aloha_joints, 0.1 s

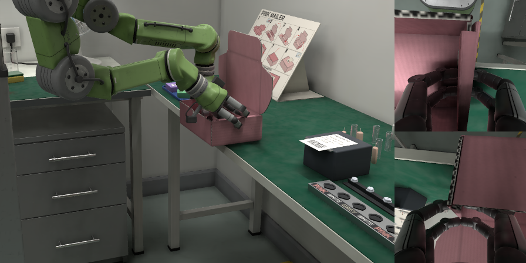R joints -23 -24 24 93 -14 -58 -46, 522 -114 819, 76 -9 -64, -1 99 -15, 8, tips 19 -12 131, 18 12 131, -18 7 131, -18 -7 131. L joints -12 -5 57 30 30 -98 -46, 508 109 751, 1 1 -100, -3 100 1, 3, tips 18 11 128, 18 -9 128, -18 -9 128, -18 10 129. Torso joints 738. Base. Camera -136 -1403 1281, 36 87 -32, 93 -38 2
[-0.207, -0.093, 0.992, 0.532, 0.515, -1.710, -0.812, 0.03, 0.018, 0.011, 0.128, 0.018, -0.009, 0.128, -0.018, -0.009, 0.128, -0.018, 0.010, 0.129, -0.401, -0.426, 0.420, 1.618, -0.246, -1.021, -0.799, 0.07, 0.019, -0.012, 0.131, 0.018, 0.012, 0.131, -0.018, 0.007, 0.131, -0.018, -0.007, 0.131, 0.738, 0.000, 0.000, 0.000]

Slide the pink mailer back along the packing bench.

[-0.204, -0.080, 0.971, 0.522, 0.515, -1.696, -0.822, 0.00, 0.018, -0.001, 0.121, 0.018, 0.010, 0.115, -0.018, 0.011, 0.116, -0.018, -0.011, 0.115, -0.400, -0.423, 0.420, 1.615, -0.244, -1.022, -0.801, 0.00, 0.019, -0.006, 0.127, 0.018, 0.004, 0.127, -0.018, 0.003, 0.127, -0.018, -0.002, 0.127, 0.737, 0.000, 0.000, 0.000]
